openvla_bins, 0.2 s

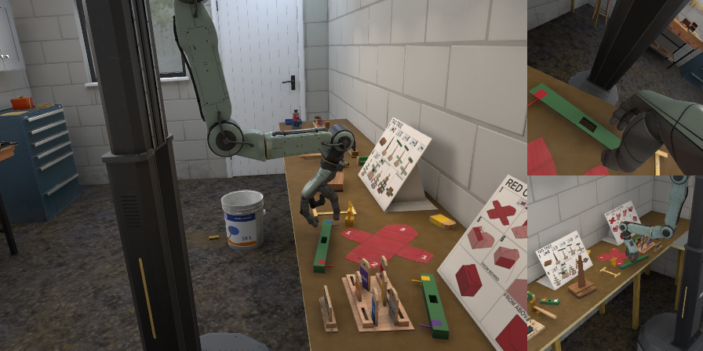R 195 136 1224, 36 90 23, -90 27 33, 49, tips 19 22 149, 31 90 150, 8 90 150, -13 48 80. Base. Camera 601, -6 -95 -32

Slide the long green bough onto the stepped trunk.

128 130 129 129 126 133 102 128 129 128 128 127 128 128 128 129 128 128 128 128 128 128
